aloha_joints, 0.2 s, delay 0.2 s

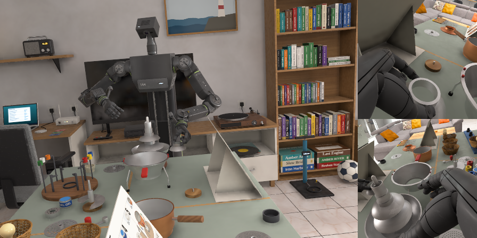R joints 3 56 -16 130 68 -43 52, 422 -129 1039, -7 79 -61, 100 9 0, 81, tips 13 -10 103, 18 89 104, 3 90 105, -11 90 102, -24 88 86. L joints 16 35 -40 99 -17 -55 133, 586 213 895, 68 -41 -61, -52 -86 0, 26, tips 12 -12 104, 13 -64 105, 5 -38 53, -8 -34 48, -18 -34 44. Torso joints 806. Base. Camera 2134 488 1348, -97 -16 -20, -15 99 -8
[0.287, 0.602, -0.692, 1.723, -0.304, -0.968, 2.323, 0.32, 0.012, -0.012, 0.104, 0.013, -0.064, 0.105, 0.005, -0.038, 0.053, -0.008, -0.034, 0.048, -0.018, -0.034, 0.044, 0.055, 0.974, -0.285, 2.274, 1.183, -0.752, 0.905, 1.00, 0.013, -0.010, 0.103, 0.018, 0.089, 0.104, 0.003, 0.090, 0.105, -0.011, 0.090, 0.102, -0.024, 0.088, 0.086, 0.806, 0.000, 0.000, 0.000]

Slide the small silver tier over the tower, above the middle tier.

[0.385, 0.737, -0.726, 2.061, -0.003, -1.069, 2.094, 0.13, 0.014, -0.026, 0.103, 0.014, -0.051, 0.104, 0.005, -0.038, 0.052, -0.008, -0.034, 0.048, -0.018, -0.034, 0.044, 0.054, 0.974, -0.286, 2.274, 1.181, -0.751, 0.905, 1.00, 0.013, -0.010, 0.103, 0.018, 0.089, 0.104, 0.003, 0.090, 0.105, -0.011, 0.090, 0.102, -0.024, 0.088, 0.086, 0.806, 0.000, 0.000, 0.000]
